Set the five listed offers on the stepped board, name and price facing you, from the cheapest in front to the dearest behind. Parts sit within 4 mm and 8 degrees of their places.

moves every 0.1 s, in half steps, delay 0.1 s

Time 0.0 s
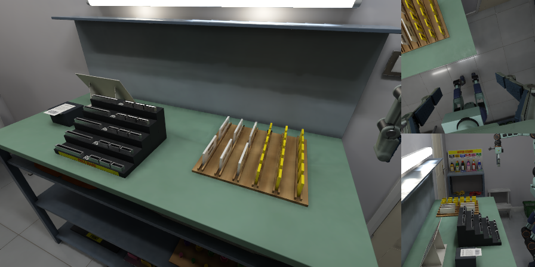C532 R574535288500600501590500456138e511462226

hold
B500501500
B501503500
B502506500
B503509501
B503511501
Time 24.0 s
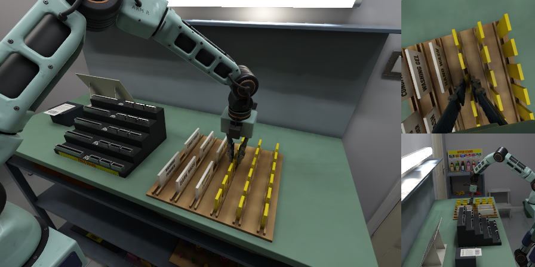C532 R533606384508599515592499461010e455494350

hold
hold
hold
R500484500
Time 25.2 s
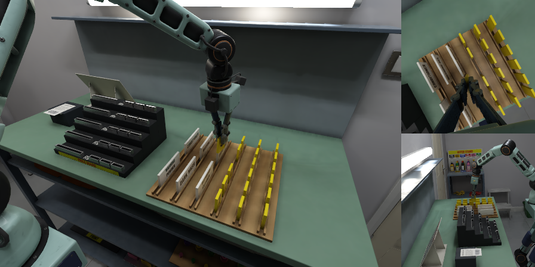C532 R517585384512598514578499437006e436480345

R415472499498536501500
R412478498498536501500
R413482497497536502500e430480476
R413484497498536501500e432484475
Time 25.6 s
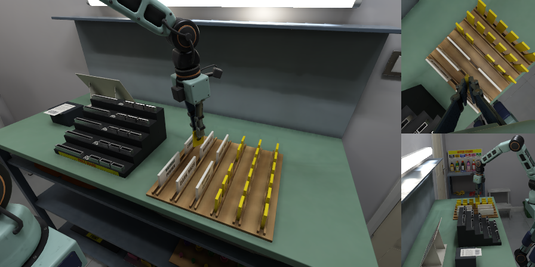C532 R499579383515598510558499418006e420473338

R412486498498536501500
R411490497498536501500
R412492498498536501500
R410496500498536501500e440498476
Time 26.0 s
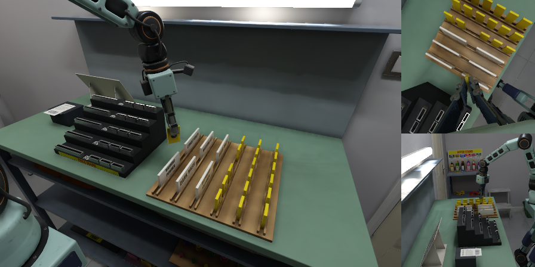C532 R479576383517598506534500406006e406469331

R409500498498538501500
R409504498498538501500
R412506498498536501500
R411514497498536501500
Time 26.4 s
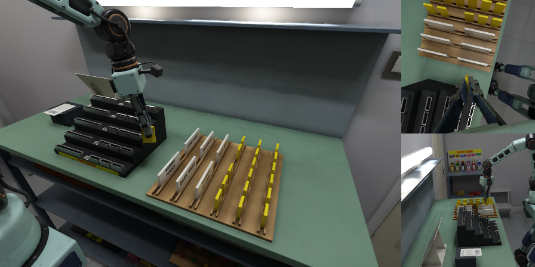C532 R459576383517598501506500400006e393469326

R413520497500536500500
R416530497500536500500
R420540499500536500500e432534511
R433554499500534500500
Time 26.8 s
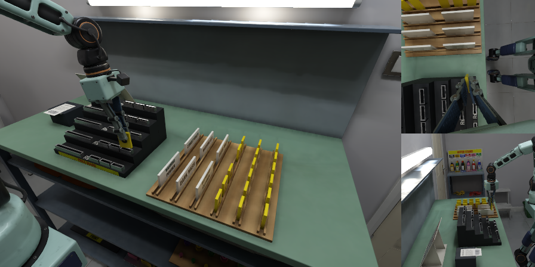C532 R440581382517598496478500402006e379473324

R449564497498530501500
R469562496500520503500
R487550500501508502500
R496528501
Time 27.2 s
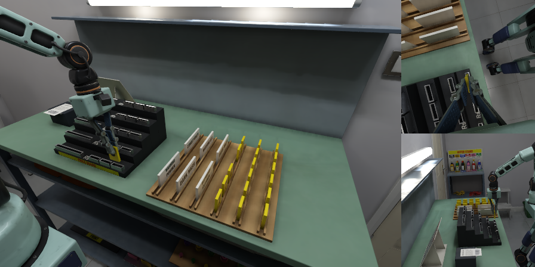C532 R430594382516598493460500408006e368481330

hold
R499500498
hold
hold
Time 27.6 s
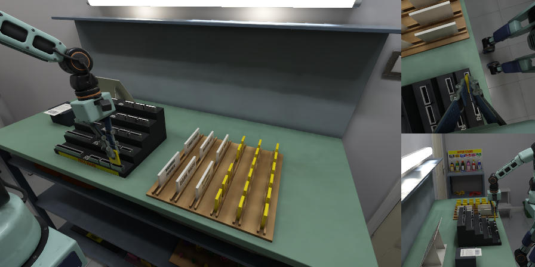C532 R430597382516598493460500408006e368482331

R501502502
R504506505
R504510505
R504512502
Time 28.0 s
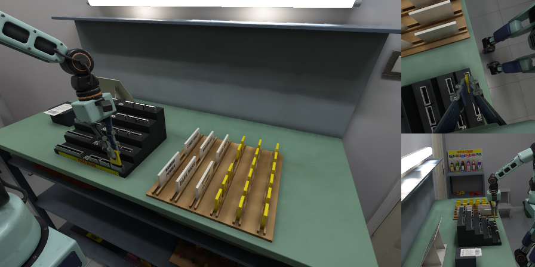C532 R431598383516598493460500408006e368482332

R500510500
R500510500
R500510500
R500512500
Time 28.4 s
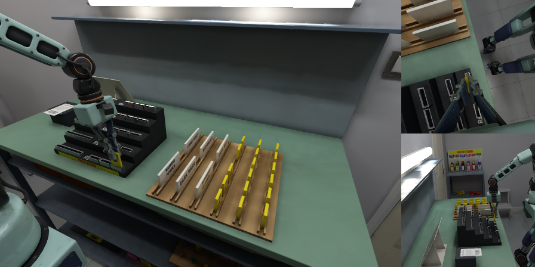C532 R431600383516598493460500408006e368483334

R499512498
R500512500
R500510500
R500506500
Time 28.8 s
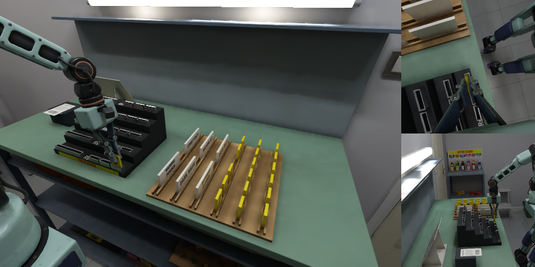C532 R431603383516598493460500408006e369484336

hold
hold
R500502500500500500523
hold
hold
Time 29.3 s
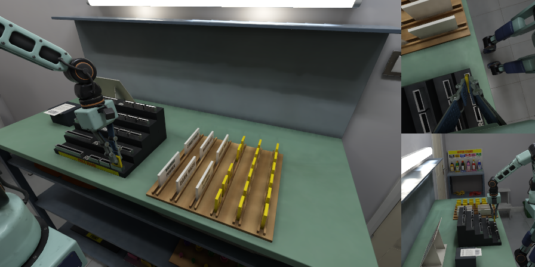C532 R431603383516598493460500408007e369484336

hold
hold
hold
R500490500
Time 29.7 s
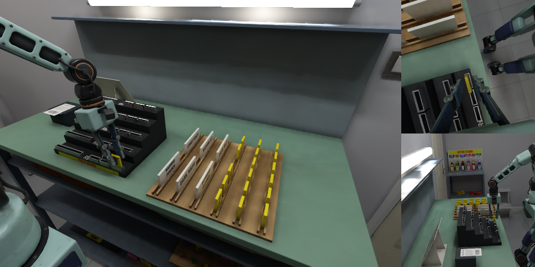C532 R431603383516598493460500408030e369484336

R500472500
R506450498500496500500
R518430494500486500500
R538426483500478500500e528462455
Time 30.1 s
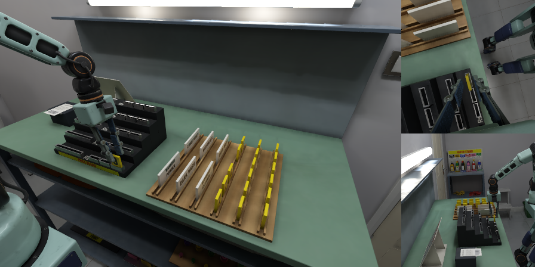C532 R431597383516598494461500408030e369482332

R560434473498470501500
R580450465498464501500
R589466460500464500500
R590476459499464498500
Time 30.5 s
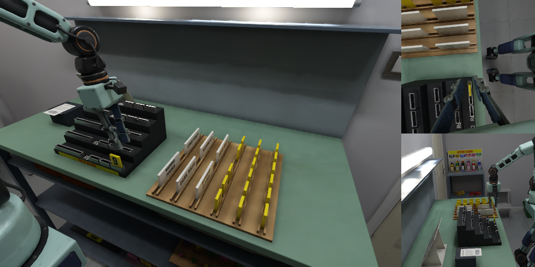C532 R443583377516599497482500402030e380472322

R590486459499464498500
R593492460499462498500
R595496458499462498500
R592498458499464498500
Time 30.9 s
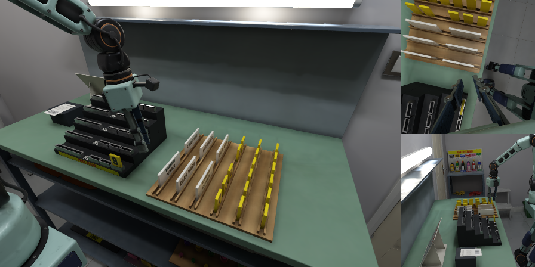C532 R463579368517599501510500401030e397465316

R589502460502466499500e563492486
R588504463502466499500e540502512
R584506464499468498500e525508539
R582508465499468498500e527512553
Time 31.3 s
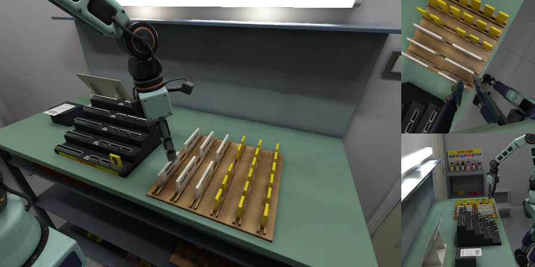C532 R483580358516599506536500407030e411463313

R581510464499468498500e539514546
R581512464502468499500e551514536
R584512461502466499500
R592514458500464497500
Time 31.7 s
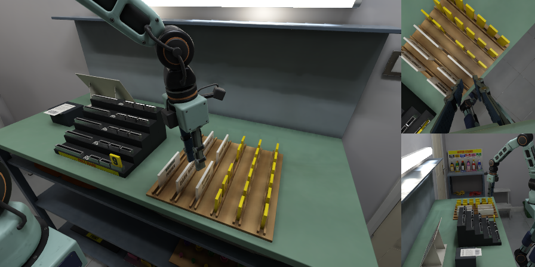C532 R501582351514599509558499418030e420466323

R593516457500464497500
R593518457502464499500
R593520457502464499500
R592522458500464497500
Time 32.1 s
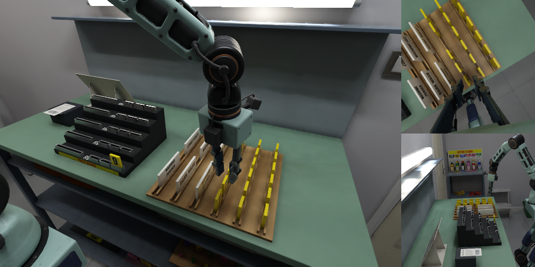C532 R521586341511599513578499437030e438471329

R587524459500468497500
R581528461500474497500
R560528470500484497500
R533524484e534524504
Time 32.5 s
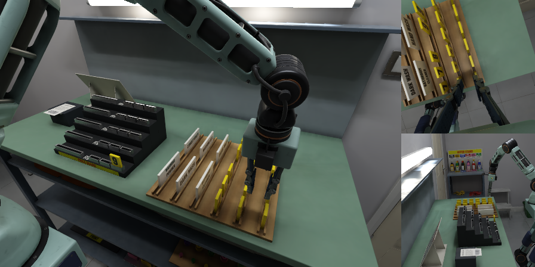C532 R540591332508599515591499458030e457480330

R513512494
hold
hold
R499500498
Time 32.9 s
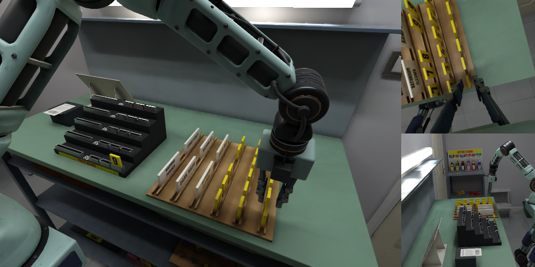C532 R545595330508598515592498461030e462484330

hold
R500504500
R497516500
R496532498500498500500
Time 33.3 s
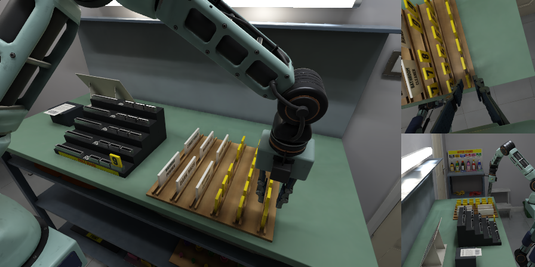C532 R545595330509598515592498460030e462484330

R498544497
R499548498
R499538498
R498522501
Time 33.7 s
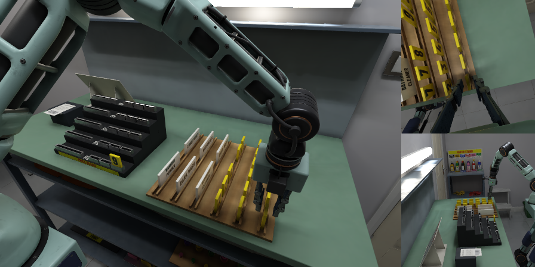C532 R544604329509598515592498461030e465487331

R499510498
hold
hold
R500500500500500500470
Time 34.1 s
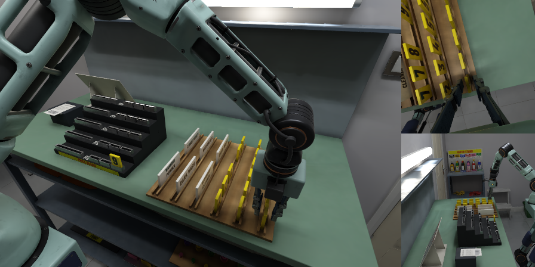C532 R544607329509598515592498461030e466488331

hold
hold
hold
hold
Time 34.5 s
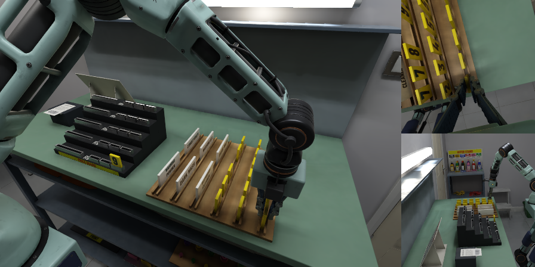C532 R544607329509598515592498461007e466488331

hold
hold
Re496508518
Re495514529
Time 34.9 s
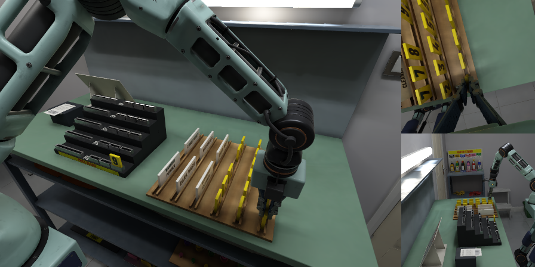C532 R544607329509598515592498461006e466488331

R501498502e494514528
R500482500e491498507
R497460500e484480492
R483436501e464464487
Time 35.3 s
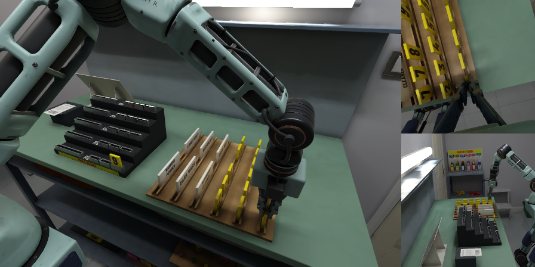C532 R544605329509598515592497461006e465489335

R462426504498502501500
R435428505498510501500
R414440507498520501500
R402454511498530501500
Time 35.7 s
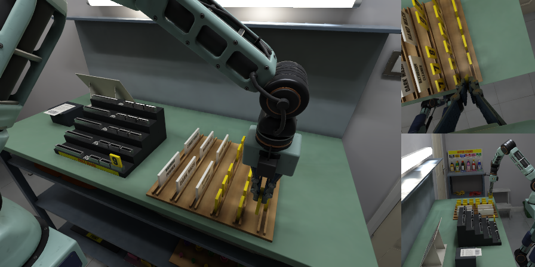C532 R536590330510598514591497458006e453479332

R396464514500536503500e392450470
R393472516500538503500e399454450
R394476518498538504500e410454408
R410482515498532501500e437464394
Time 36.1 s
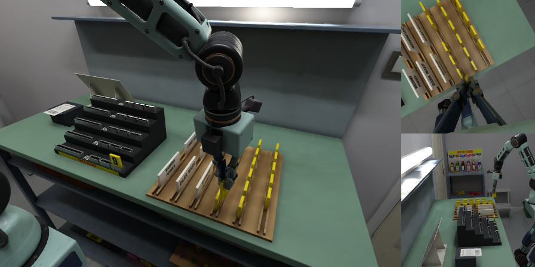C532 R514582333513598512577498437006e429467323

R430490512498526501500e466478396
R439494513500522503500
R434494514500524503500
R422492518500530500500
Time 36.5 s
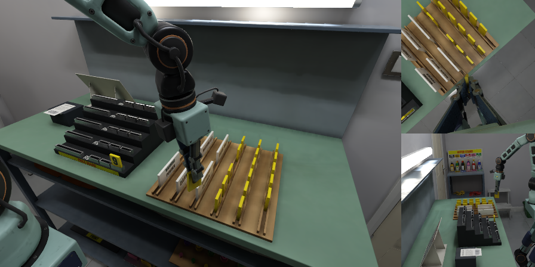C532 R497579337515599509562498422006e421461297

R412490524499534498500
R401492530500538500500
R397494531501538502500e490504467
R395498535501540502500e493502485
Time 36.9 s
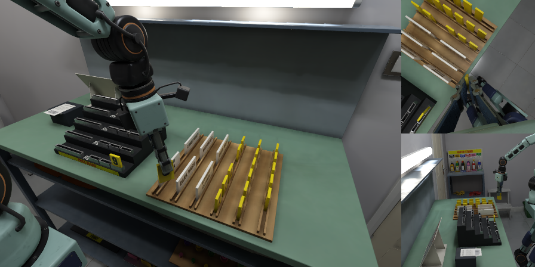C532 R477578342517598505541498409006e420463279

R396502539501540502500
R395506545502540503500
R396508546502538503500
R399512550502538503500
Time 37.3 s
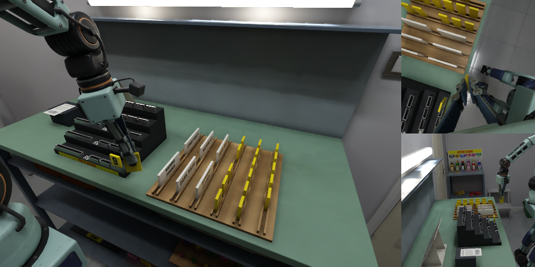C532 R454577351519598501513499401006e418462279

R399516557502540503500
R406520562501538504500e493494582
R410524566501538504500
R419530572501538502500
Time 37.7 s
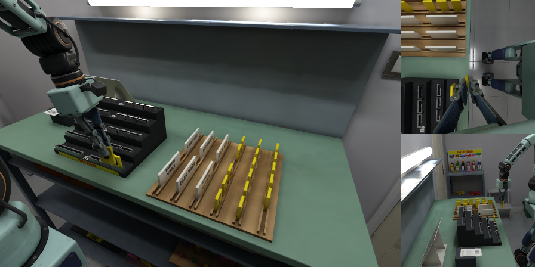C532 R433580363518598497484499401006e416461293

R428540577501534502500
R450550578502522503500
R474556574502510503500
R495552558
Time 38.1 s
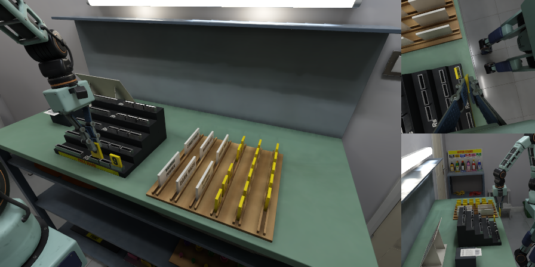C532 R419589379517598492462499408006e409464316

R505540539
R506520518
R504506505
hold
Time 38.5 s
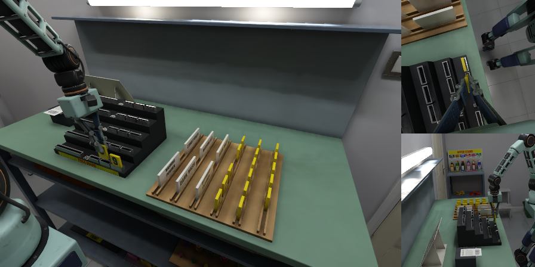C532 R419597388516598493461500408006e406468328

hold
hold
R500506500
R500510500
R500512500498500501500
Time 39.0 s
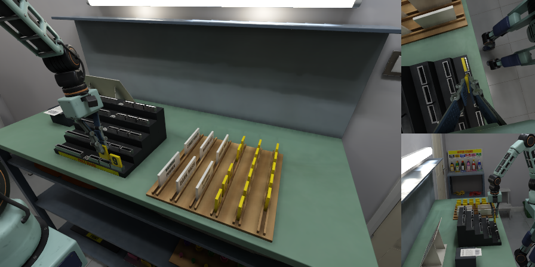C532 R419597388516598493461500408006e405468328

R499510498
R500510500
R500512500
R500512500
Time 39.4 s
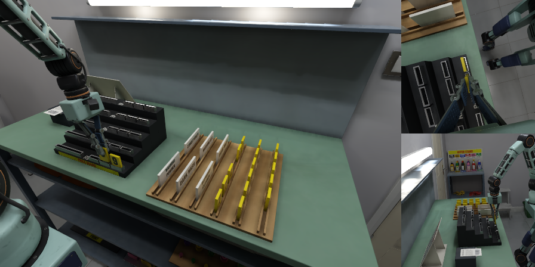C532 R419600388515599493461499408006e405469330

R500510500
R500510500
R500512500
R500512500
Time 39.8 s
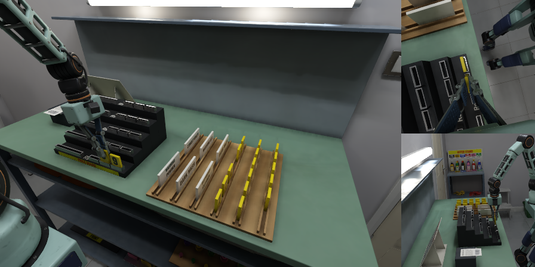C532 R419602388515599493461499408006e405469332

R500508500
hold
hold
R500500500500502500523
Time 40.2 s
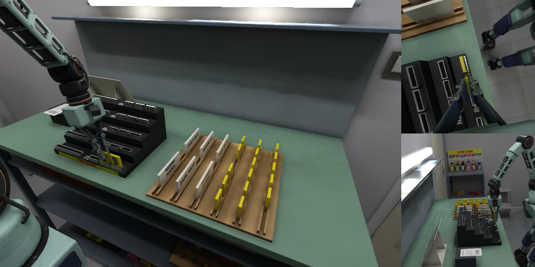C532 R419604388515599493461499408006e404470333

hold
R500500500500500500500
hold
hold
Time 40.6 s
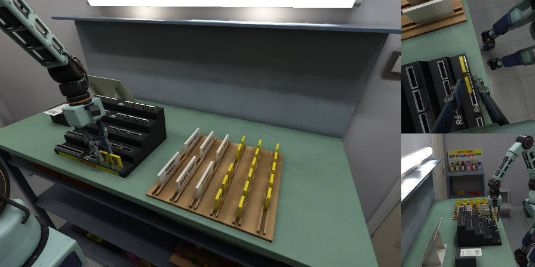C532 R419604388515599493460499408030e404470333

R498488501
R500468500
R513456494500496500500
R534452488500490500500
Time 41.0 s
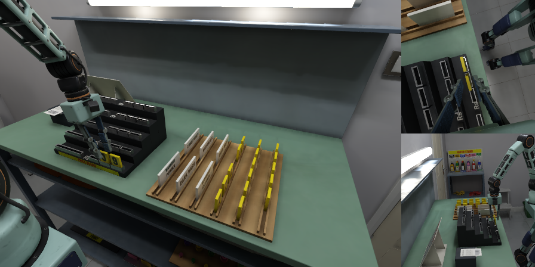C532 R419599387515599493461499408030e405469331

R561456480500482500500
R586466473500472500500
R599476467500464500500
R604482466498462501500
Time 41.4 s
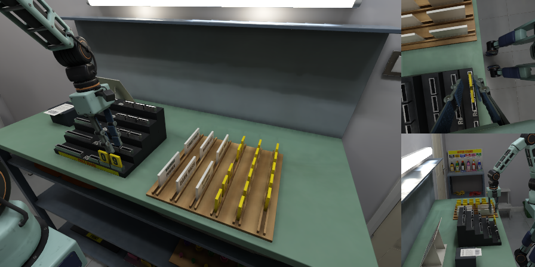C532 R434591382516599496477500403030e411465321

R604486466497462500500
R604490466499462498500
R602494465499462498500
R602496465499462498500
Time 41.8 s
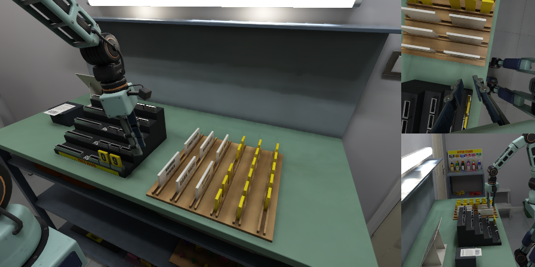C532 R457588375516599500506499400030e416463314

R602498468500462500500
R603498469500462500500
R604498466500462497500
R604500466500462497500
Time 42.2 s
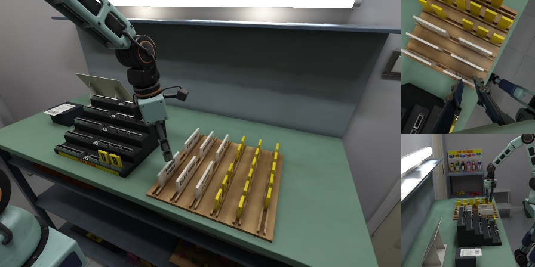C532 R480588367515599504533499406030e422463313

R604502466499462498500
R605504465499462498500
R604504466500462500500
R604504466502460499500
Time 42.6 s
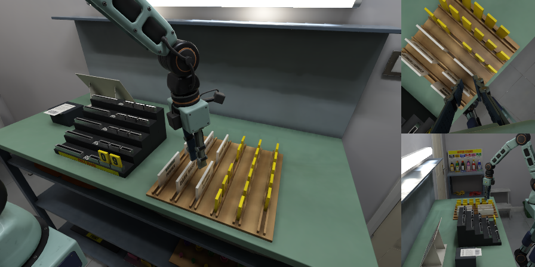C532 R503588359514599508558499419030e431465317

R604506466500462497500
R602506468500462497500
R604508466500462497500
R605512465500462497500
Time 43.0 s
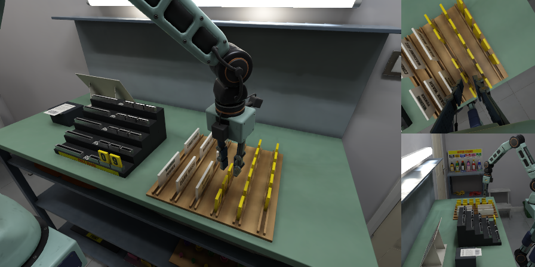C532 R526589351511599512579498439030e446471320

R599516467502466499500
R593520470502472499500
R569520478500482497500
R538518487
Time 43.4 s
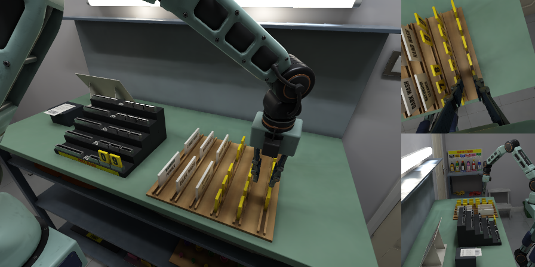C532 R547593344508599515591499459030e464480319

R515512496
R504504499
hold
hold
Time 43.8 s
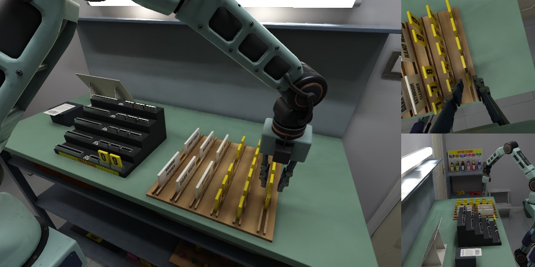C532 R550595343509599515592498461030e468484319

R500502500
R500516500
R498530501
R500542503
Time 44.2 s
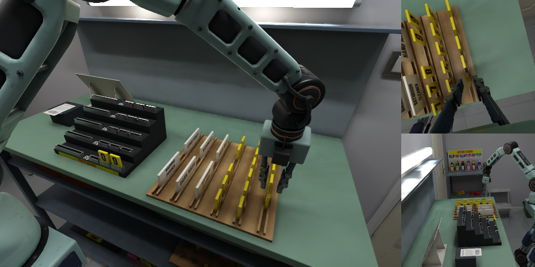C532 R550598343509599514592497461030e469484319

R498546501
R500538500
R500524500
R500510500
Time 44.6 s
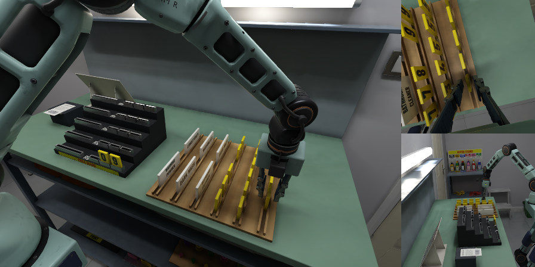C532 R550606343509599514592498461030e472487320

hold
hold
R500500500500500500470
hold
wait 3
